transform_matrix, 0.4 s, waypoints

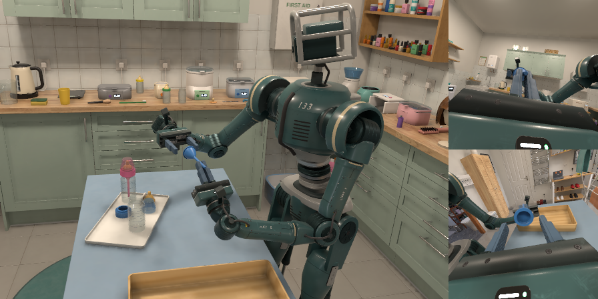R 450 -126 297, 1 100 -9, 100 -1 -1, 64. L 452 -8 282, 0 -80 60, -100 0 0, 7. Base. Camera 990 1018 774, -48 -80 -35, -86 50 4
right matrix: 0.008 1.000 0.008 0.450 0.089 -0.008 0.996 -0.126 0.996 -0.007 -0.089 0.297; gripper: 0.064
left matrix: 0.004 -1.000 0.002 0.452 0.604 0.001 -0.797 -0.008 0.797 0.004 0.604 0.282; gripper: 0.007
base: 0.000 0.000 0.000

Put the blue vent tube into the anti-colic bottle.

right matrix: 0.006 1.000 0.008 0.453 0.083 -0.009 0.996 -0.101 0.996 -0.005 -0.083 0.296; gripper: 0.055
left matrix: 0.004 -1.000 0.001 0.453 0.604 0.001 -0.797 -0.008 0.797 0.004 0.604 0.282; gripper: 0.000
base: -0.001 0.000 0.000
